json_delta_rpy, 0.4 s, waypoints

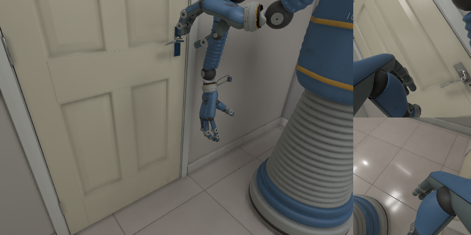R 449 -306 567, -60 16 -78, 78 35 -52, 154, tips 26 -17 196, 37 167 198, 7 168 200, -22 168 194. L 727 -238 1090, 37 -58 -72, -47 56 -69, 42, tips 26 -41 198, 37 -109 200, 7 -109 199, -22 -110 194. Camera 1195 566 1265, -39 -77 -51, -90 44 3

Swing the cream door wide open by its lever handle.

{"right": {"position": {"x": -67.7, "y": -2.8, "z": -119.0}, "rotation": {"roll": 1.6, "pitch": -0.3, "yaw": -0.8}, "index": {"index_x": 0.0, "index_y": -0.1, "index_z": 0.0}, "ring": {"ring_x": 0.0, "ring_y": -0.1, "ring_z": 0.0}}, "left": {"position": {"x": -31.5, "y": -93.5, "z": -9.8}, "rotation": {"roll": -6.1, "pitch": -9.0, "yaw": -12.5}, "grip": 0.28, "thumb": {"thumb_x": 0.1, "thumb_y": 0.4, "thumb_z": 0.1}, "index": {"index_x": 0.0, "index_y": -0.2, "index_z": -0.6}, "middle": {"middle_x": 0.0, "middle_y": -0.2, "middle_z": 0.1}}}
